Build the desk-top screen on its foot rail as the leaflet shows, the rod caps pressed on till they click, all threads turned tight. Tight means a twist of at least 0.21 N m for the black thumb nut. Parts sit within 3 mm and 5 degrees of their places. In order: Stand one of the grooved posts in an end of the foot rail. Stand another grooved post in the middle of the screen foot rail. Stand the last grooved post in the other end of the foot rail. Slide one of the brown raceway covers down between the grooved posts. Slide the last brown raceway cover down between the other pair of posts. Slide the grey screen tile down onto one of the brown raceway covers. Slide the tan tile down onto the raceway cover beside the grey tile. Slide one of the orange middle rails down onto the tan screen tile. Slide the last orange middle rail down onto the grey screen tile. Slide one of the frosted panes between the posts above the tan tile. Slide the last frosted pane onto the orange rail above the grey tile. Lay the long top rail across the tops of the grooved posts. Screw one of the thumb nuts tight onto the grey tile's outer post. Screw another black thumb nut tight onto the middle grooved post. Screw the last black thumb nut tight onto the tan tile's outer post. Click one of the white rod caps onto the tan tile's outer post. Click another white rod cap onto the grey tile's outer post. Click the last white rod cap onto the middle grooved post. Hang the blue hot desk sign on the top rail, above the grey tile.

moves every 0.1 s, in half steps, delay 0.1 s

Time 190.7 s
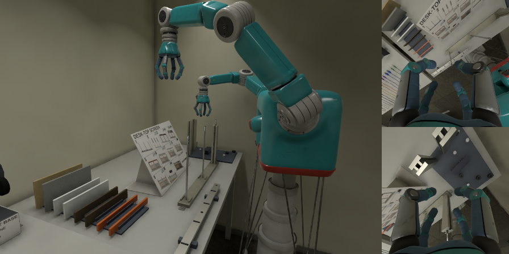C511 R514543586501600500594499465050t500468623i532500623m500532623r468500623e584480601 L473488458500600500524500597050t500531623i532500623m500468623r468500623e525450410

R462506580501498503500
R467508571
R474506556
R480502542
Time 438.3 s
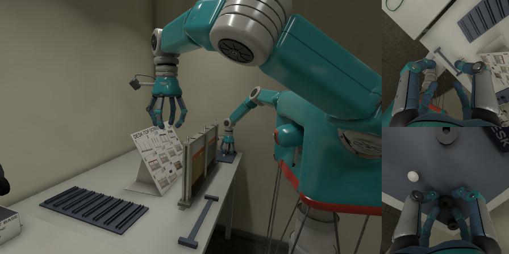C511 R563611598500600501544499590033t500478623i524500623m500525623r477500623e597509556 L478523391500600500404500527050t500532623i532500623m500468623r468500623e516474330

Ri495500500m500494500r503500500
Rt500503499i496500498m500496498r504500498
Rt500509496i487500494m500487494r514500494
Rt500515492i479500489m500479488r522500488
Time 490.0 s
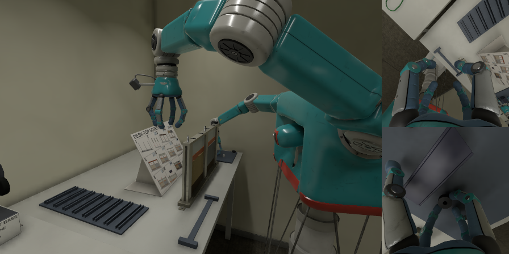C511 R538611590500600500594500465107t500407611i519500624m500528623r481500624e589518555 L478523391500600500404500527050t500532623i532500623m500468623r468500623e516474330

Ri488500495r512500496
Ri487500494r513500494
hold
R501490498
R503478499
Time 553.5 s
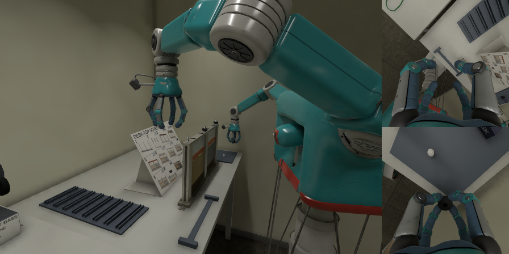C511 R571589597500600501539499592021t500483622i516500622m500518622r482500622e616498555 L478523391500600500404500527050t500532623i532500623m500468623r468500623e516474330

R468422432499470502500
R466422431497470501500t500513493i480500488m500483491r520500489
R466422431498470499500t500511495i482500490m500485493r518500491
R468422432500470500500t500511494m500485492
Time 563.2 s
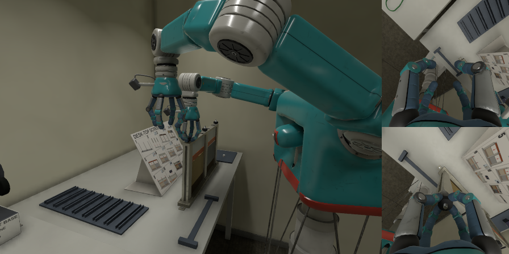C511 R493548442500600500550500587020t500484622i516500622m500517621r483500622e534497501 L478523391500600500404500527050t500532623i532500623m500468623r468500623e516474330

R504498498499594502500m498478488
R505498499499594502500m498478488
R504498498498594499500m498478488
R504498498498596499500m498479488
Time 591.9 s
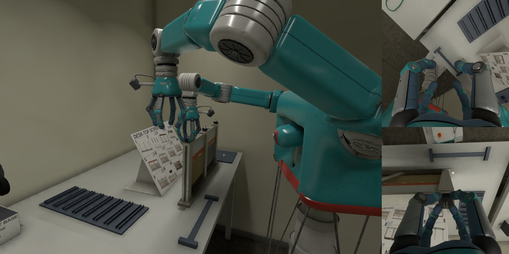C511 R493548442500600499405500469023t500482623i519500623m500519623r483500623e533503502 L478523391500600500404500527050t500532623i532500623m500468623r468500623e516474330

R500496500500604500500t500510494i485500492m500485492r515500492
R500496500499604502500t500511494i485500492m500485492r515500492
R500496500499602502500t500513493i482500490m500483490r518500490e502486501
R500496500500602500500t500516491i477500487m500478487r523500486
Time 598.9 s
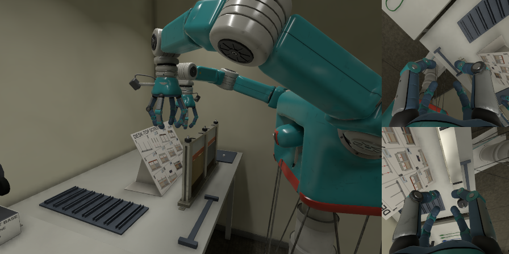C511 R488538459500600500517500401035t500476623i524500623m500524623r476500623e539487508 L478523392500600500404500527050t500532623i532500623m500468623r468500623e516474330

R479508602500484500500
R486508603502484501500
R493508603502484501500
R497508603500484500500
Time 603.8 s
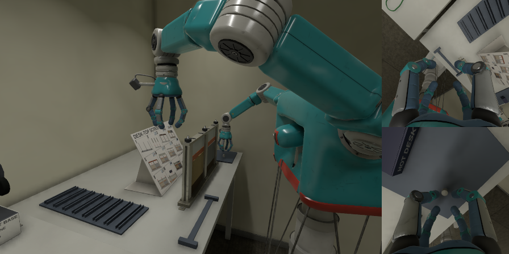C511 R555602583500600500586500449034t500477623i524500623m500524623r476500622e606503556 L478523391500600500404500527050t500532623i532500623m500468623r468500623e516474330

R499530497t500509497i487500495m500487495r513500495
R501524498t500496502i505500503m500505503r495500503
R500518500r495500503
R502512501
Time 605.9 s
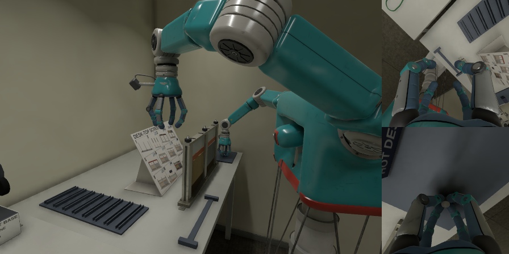C511 R555611582500600499587499450010t500489622i512500622m500512622r488500622e602509557 L478523391500600500404500527050t500532623i532500623m500468623r468500623e516474330

Rt500514492m500478487r521500487
Ri479500487m500479487
hold
R501496498
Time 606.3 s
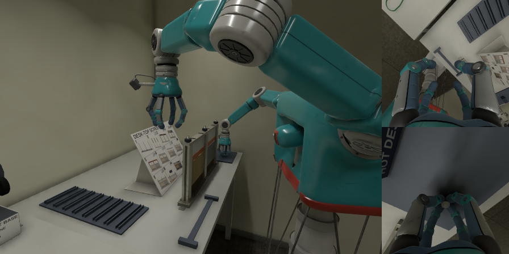C511 R555611582500600499587499450009t500489622i512500622m500512622r489500622e602509557 L478523391500600500404500527050t500532623i532500623m500468623r468500623e516474330

R501482498t500513492i480500488m500480488r520500488
R500466500i481500488m500481488r519500488
R501452498i481500489m500481489
R500440493
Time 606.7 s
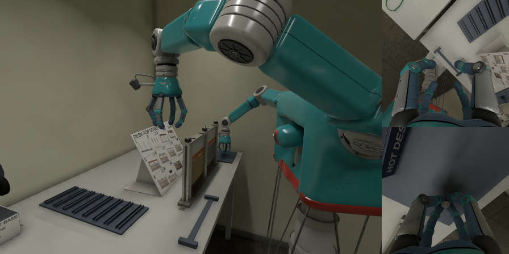C511 R555607582500600499587499450009t500489622i512500622m500512622r489500622e603507557 L478523391500600500404500527050t500532623i532500623m500468623r468500623e516474330

R494420483500496500500
R491406476500494500500
R491400472500494500500
R491400469500494500500t500514492i479500487m500479487r521500487
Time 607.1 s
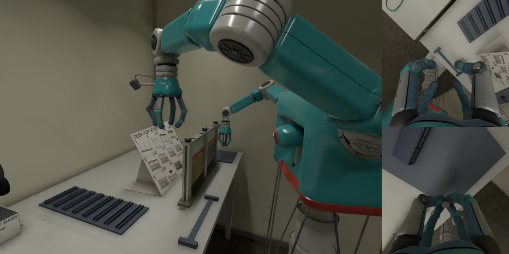C511 R553589578500600500588500453010t500489622i512500622m500512622r489500622e610499556 L478523391500600500404500527050t500532623i532500623m500468623r468500623e516474330

R489402468500494500500
R488402470500494500500
R488402470500494500500
R489402468498494499500
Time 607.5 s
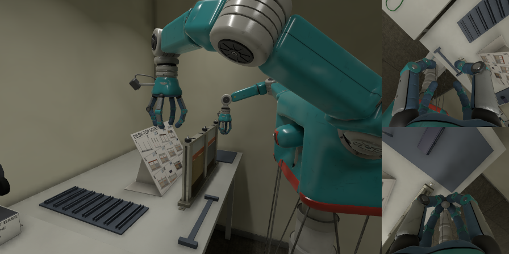C511 R550567571500600500590500457009t500489622i512500622m500512622r489500622e616492553 L478523391500600500404500527050t500532623i532500623m500468623r468500623e516474330

R488402465498494499500i480500488r520500488
R484406460500494500500
R479420446500490500500t500513492m500480488r519500488
R472438430498486499500
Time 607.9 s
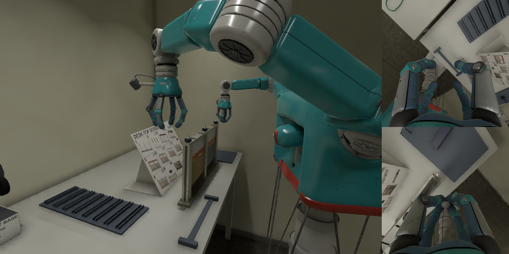C511 R545545561500600500593500463009t500489622i512500622m500512622r489500622e618489552 L478523391500600500404500527050t500532623i532500623m500468623r468500623e516474330

R465458417500484500500
R461476409500482500500
R460488407500482500500
R460492407500482500500e442504503
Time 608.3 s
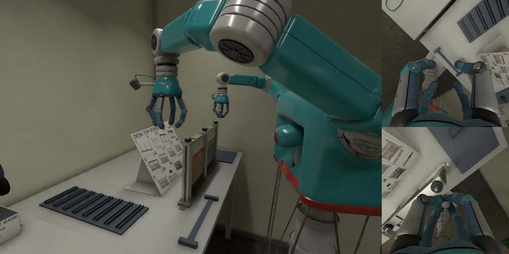C511 R537539542500600500597500475009t500489622i512500622m500512622r489500622e608491554 L478523391500600500404500527050t500532623i532500623m500468623r468500623e516474330

R461492405499482502500e438500498
R461492405497482501500
R463494406498482499500
R460494407500482500500
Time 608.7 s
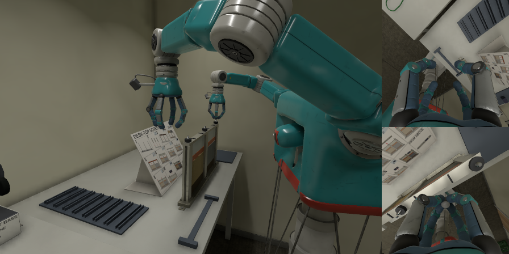C511 R529538523500600499599500487009t500489622i512500622m500512622r489500622e597491553 L478523391500600500404500527050t500532623i532500623m500468623r468500623e516474330

R460494407500482500500
R461492405499482502500
R461494405499482502500
R461494405500482500500e416496457
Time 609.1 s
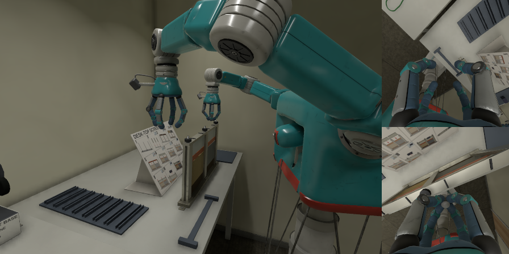C511 R520537503500600500600500501009t500489622i512500622m500512622r489500622e578493549 L478523391500600500404500527050t500532623i532500623m500468623r468500623e516474330

R460492407500482500500
R463492406499482502500
R463494406499482502500
R460492407500482500500
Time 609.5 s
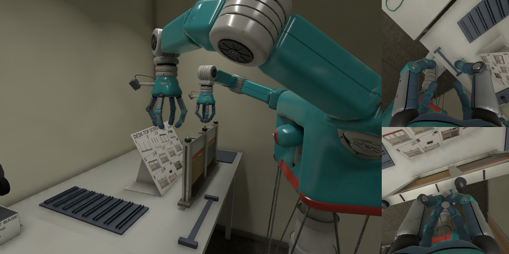C511 R511536482500600499599500515009t500489622i512500622m500512622r489500622e560492538 L478523391500600500404500527050t500532623i532500623m500468623r468500623e516474330

R461492405500482500500
R463494406499480502500
R463492409499480502500
R464492411500484500500
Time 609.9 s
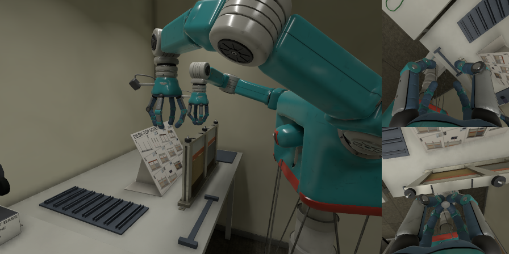C511 R502535461500600499596500530009t500489622i512500622m500512622r489500622e545492522 L478523391500600500404500527050t500532623i532500623m500468623r468500623e516474330

R470494424500486500500
R478496443499488502500
R484496460499492502500
R490496471499494502500
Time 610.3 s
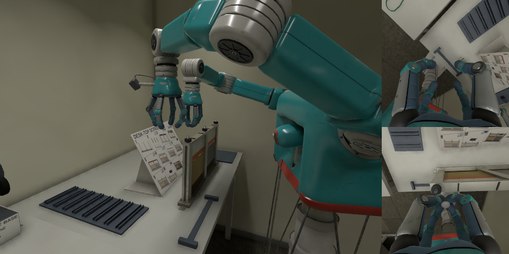C511 R495535446500600499592500539009t500489622i512500622m500512622r489500622e536492506 L478523391500600500404500527050t500532623i532500623m500468623r468500623e516474330

R493496477
R494496483502498501500
R498496492502498501500
R502496497
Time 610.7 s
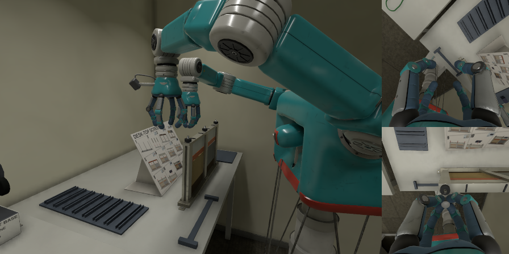C511 R493535441500600500591500542009t500489622i512500622m500512622r489500622e534492500 L478523391500600500404500527050t500532623i532500623m500468623r468500623e516474330

Ri481501488r519501488
hold
hold
hold
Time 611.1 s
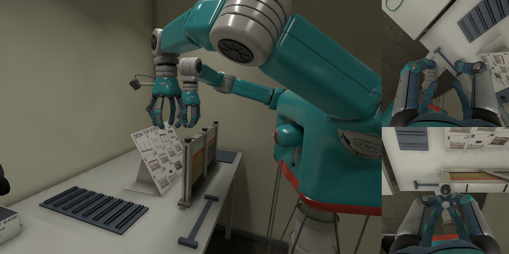C511 R493535441500600500591500542009t500489622i512500622m500512622r489500622e534492500 L478523391500600500404500527050t500532623i532500623m500468623r468500623e516474330

hold
hold
R503506499
R503516499
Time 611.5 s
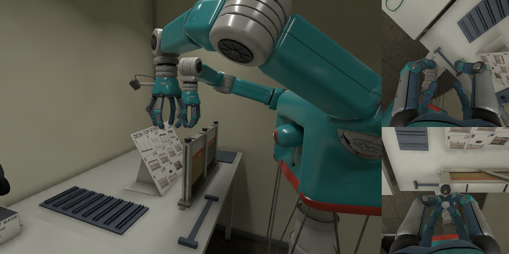C511 R493535441500600500591500542009t500489622i512500622m500512622r489500622e534492500 L478523391500600500404500527050t500532623i532500623m500468623r468500623e516474330

R500522500
R500522500
R503518499
R503514499
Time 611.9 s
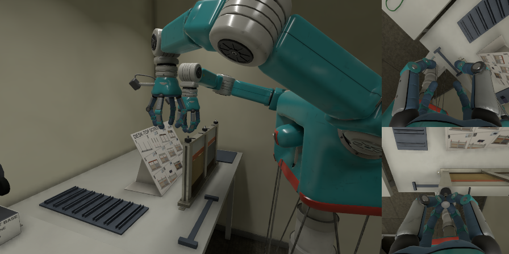C511 R493540441500600500591500542009t500489622i512500622m500512622r489500622e534494501 L478523391500600500404500527050t500532623i532500623m500468623r468500623e516474330

R503508499
R503504499
hold
R502498501
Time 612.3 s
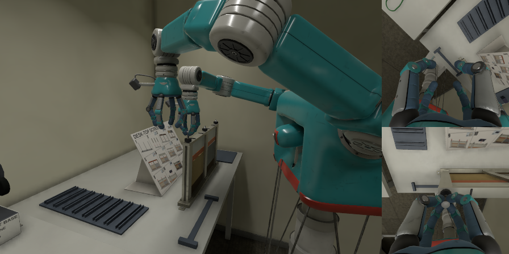C511 R493542441500600500591500542009t500489622i512500622m500512622r489500622e534496501 L478523391500600500404500527050t500532623i532500623m500468623r468500623e516474330

hold
hold
hold
R503500499
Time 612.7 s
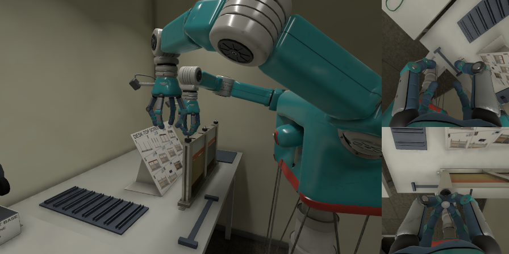C511 R493542441500600500591500542009t500489622i512500622m500512622r489500622e534496501 L478523391500600500404500527050t500532623i532500623m500468623r468500623e516474330

R501504498
R501506498
R503508499
R502508501
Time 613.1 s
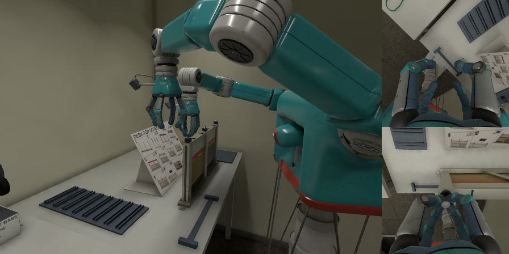C511 R493544441500600500591500542009t500489622i512500622m500512622r489500622e534496501 L478523391500600500404500527050t500532623i532500623m500468623r468500623e516474330

R502508501
R501508498
R501512498
R503516499t500514491i480501488m500479487r520501488
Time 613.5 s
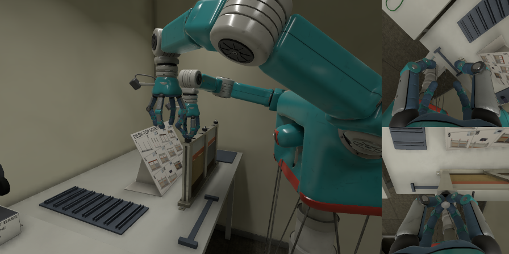C511 R493545441499600500591501542009t500489622i512500622m500512622r489500622e533497501 L478522391500600500404500527050t500532623i532500623m500468623r468500623e516474330

R503516499i479501487r520501487
R500498500500500500500t500515490i478501486m500478485r521501486
Ri478501485m500477485r521501486
Rt500516490i478501486r522501486
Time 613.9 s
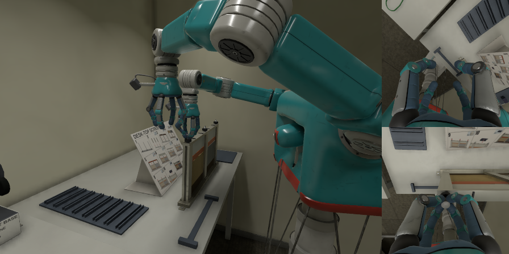C511 R493545441499600500591501542009t500489621i512500622m500512622r489500621e534497502 L478523391500600500404500527050t500532623i532500623m500468623r468500623e516474330

R501498498500500500500i478501485r522501486
Ri478501486r522501486
Ri478501486r522501486
Ri477501485m500476484r523501485
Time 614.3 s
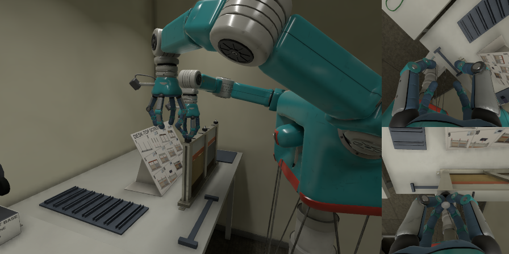C511 R493545441500600500591500542009t500489621i512500622m500512622r489500621e533497501 L478523392500600500404500527050t500532623i532500623m500468623r468500623e516474330

R503496499t500517489i476501484r523501484
R503494499i476501484r523501484
R501492498i476501484r523501484
Ri476501484r523501484
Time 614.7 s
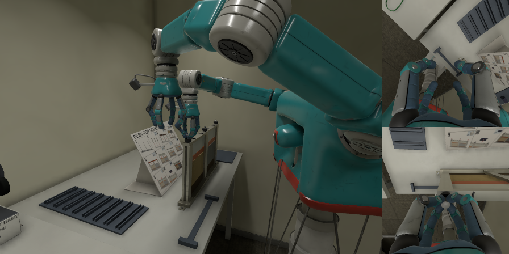C511 R493545441500600500591500542009t500489621i512500622m500512622r489500621e534497501 L478523392500600500404500527050t500532623i532500623m500468623r468500623e516474330

Ri476501484r523501484
Ri476501484r523501484
R503496499i476501484r523501484
Ri476502484r523502485
Ri476502484r523502485
Ri476502484r523502485
Ri476502484r523502484
Ri476502484r523502484
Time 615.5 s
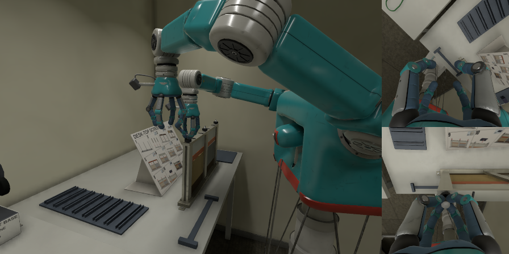C511 R493545441499600500591501542009t500489621i512500622m500512622r489500622e534497502 L478523392500600500404500527050t500532623i532500623m500468623r468500623e516474330

Ri476502484r523502484
Ri476502484r523502484
Ri476502484r523502485
Rt500510494i486501492m500486492r514501492
Rt500501500i498500500m500498500r501500500
Rt500499500i501500500m500501500r499500500
Rt500498500i502500500m500502500r498500500
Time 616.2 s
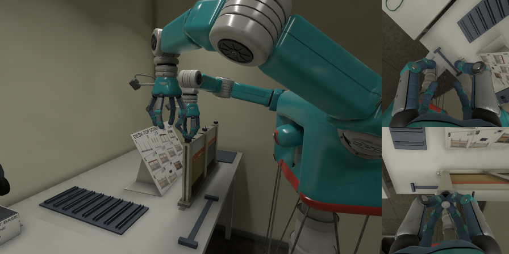C511 R493545441499600500591501542013t500487622i514500623m500513623r487500622e534497501 L478523392500600500404500527050t500532623i532500623m500468623r468500623e516474330

Rt500497499i503500499m500503499r497500499
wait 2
Rt500498501i502500501m500502501r497500501
Rt500497501i502500501m500503501r497500501
Rt500497501i503500501r497500501
hold
Rr498500501
Rt500499501
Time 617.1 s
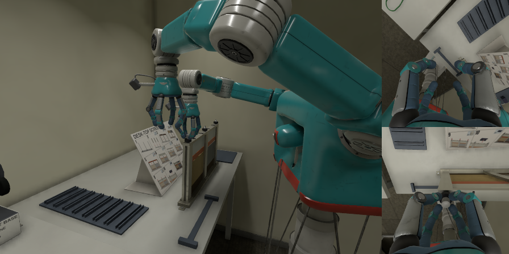C511 R493545441499600500591501542023t500482623i519500623m500518623r482500622e534497501 L478523391500600500404500527050t500532623i532500623m500468623r468500623e516474330

R502492501
R503482499m500501500
R501470498
R501460498
R503460499
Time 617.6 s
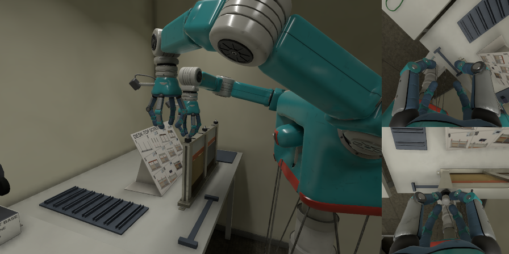C511 R493542441499600500591501542025t500481623i519500623m500519623r481500623e534495501 L478523392500600500404500527050t500532623i532500623m500468623r468500623e516474330

R502464501
R502474501
R503484499
hold
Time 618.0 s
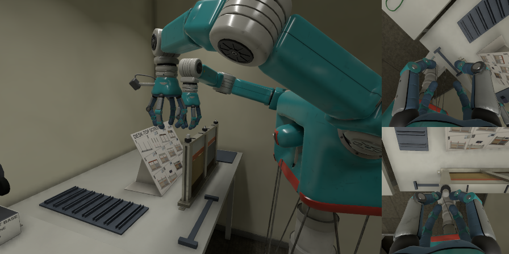C511 R493535441499600500591501542025t500481623i519500623m500519623r481500623e534492500 L478523391500600500404500527050t500532623i532500623m500468623r468500623e516474330

hold
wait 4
R503500499
hold
hold
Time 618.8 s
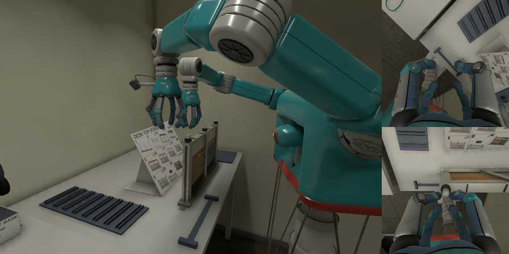C511 R493535441499600500591501542025t500481623i519500623m500519623r481500623e534492500 L478523391500600500404500527050t500532623i532500623m500468623r468500623e516474330

R502496501
hold
B497500493
B491500481
R507496500500500500500 B485500466
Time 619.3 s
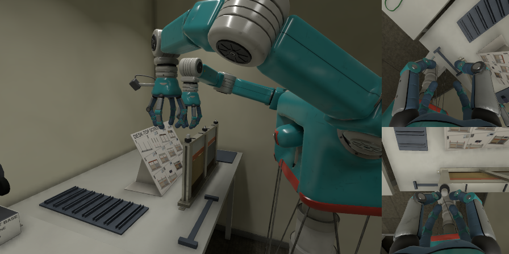C511 R494535443500600500591500540025t500481623i519500623m500519623r481500623e536492501 L478523393500600500404500528050t500532623i532500623m500468623r468500623e516474330

R507494500 L508494502 B480499454
L503496502 B475498443
R502498501 B471497431
R503498502 L502498501 B470496421
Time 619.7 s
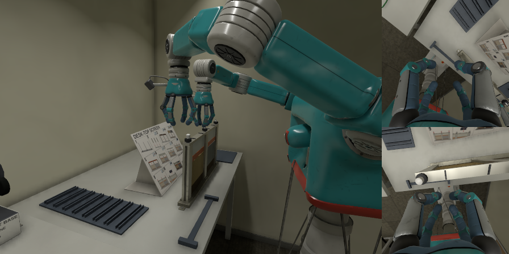C511 R509535452500600500596500529025t500481623i519500623m500519623r481500623e555492504 L487523406500600500408500540050t500532623i532500623m500468623r468500623e516474338

B469494413
B470493408
L500498500 B472491410
R500498500 B476489418
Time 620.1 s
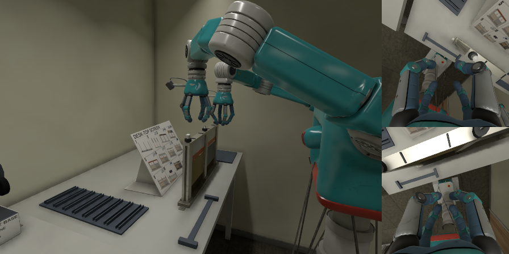C511 R531534464500600500599500511025t500481623i519500623m500519623r481500623e584492507 L501523422500600500417500556050t500532623i532500623m500468623r468500623e517474350

B481487429
B487485442
B494484456
L500498500 B501483468
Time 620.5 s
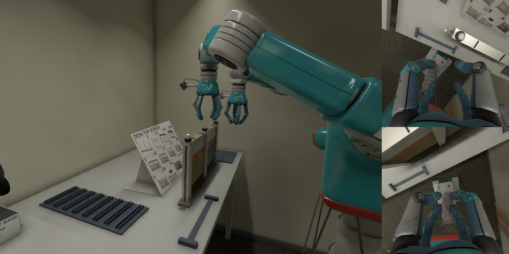C511 R546534472499600500600501498025t500481623i519500623m500519623r481500623e607492507 L510522434500600500425500566050t500532623i532500623m500468623r468500623e518474361

R497498501 B509481471
L498498499 B517480470
B524479473
B529478468
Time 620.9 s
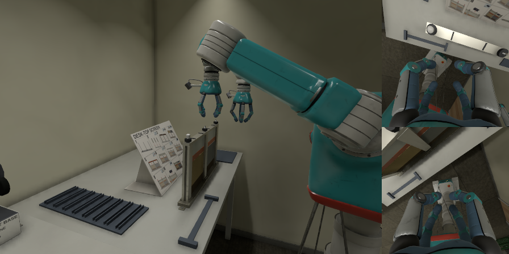C511 R554534485499600500599501484025t500481623i519500623m500519623r481500623e619492510 L513522452500600500435500576050t500532623i532500623m500468623r468500623e512474377

B533477459
B536475453
B537474451
L502498501 B536472453
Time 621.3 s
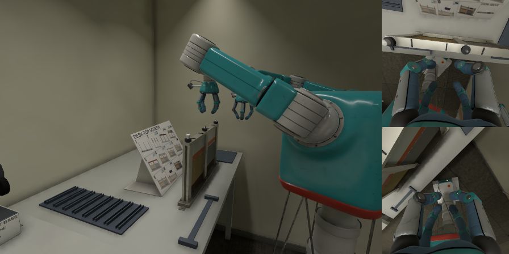C511 R561534507500600500594500466025t500481623i519500623m500519623r481500623e630492519 L515522483500600500451500587050t500532623i532500623m500468623r468500623e500474407

B534470459
B530468467
R501498498 L499498497 B525466477
B519465491
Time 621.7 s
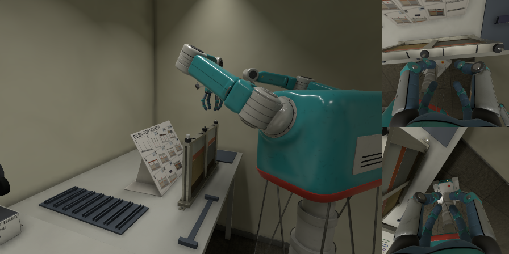C511 R572535527500600500586500449025t500481623i519500623m500519623r481500623e643492526 L523523512500600500468500595050t500532623i532500623m500468623r468500623e494474442

B511463505
R500494493 B506462519
L501494491 B506462528
B509463537
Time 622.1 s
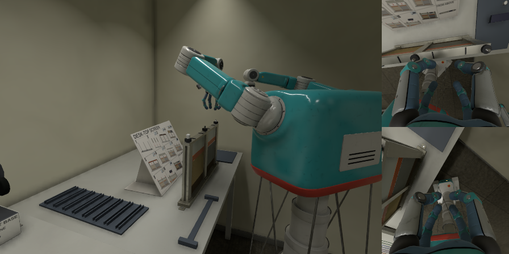C511 R573534532500600500584501446025t500481623i519500623m500519623r481500623e645492529 L523522518500600500470500596050t500532623i532500623m500468623r468500623e492474453

L499500502 B514463554
R497500501 B518465569
L495498497 B521467580
B525470588
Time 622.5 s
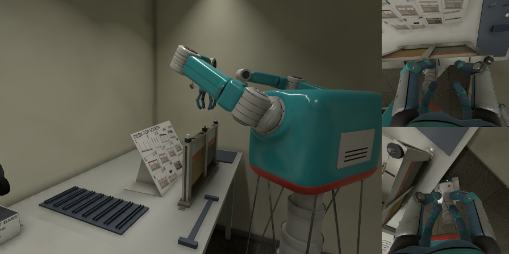C511 R561534534500600500589500454025t500481623i519500623m500519623r481500623e636492537 L513523516500600500462500592050t500532623i532500623m500468623r468500623e488474449

R500498500 L500498500 B528473596
L498498499 B530476601
R498498496 B532480603
B533483602
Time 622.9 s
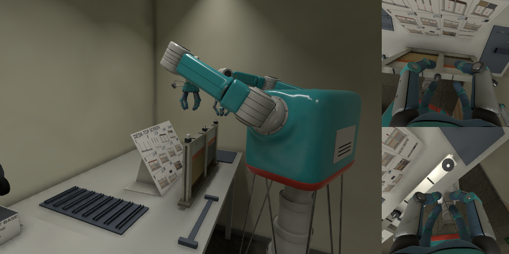C511 R535535533500600500596500473025t500481623i519500623m500519623r481500623e608492550 L491523505500600500444500583050t500532623i532500623m500468623r468500623e482474435

L500498500 B533487602
L499498497500498500500 B533490600
B531493595
B529496588
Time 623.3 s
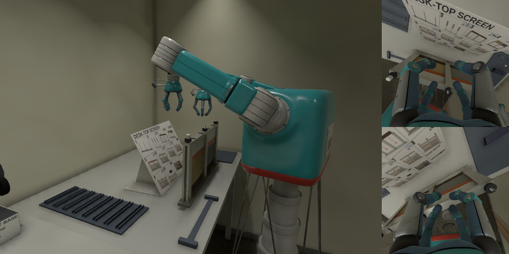C511 R508535527500600500600500495025t500481623i519500623m500519623r481500623e575492560 L471523489500600500426500568050t500532623i532500623m500468623r468500623e477474419

B527499575
L499498502 B523501559
B517503543
R504496500 L504496500500502500500 B512505525
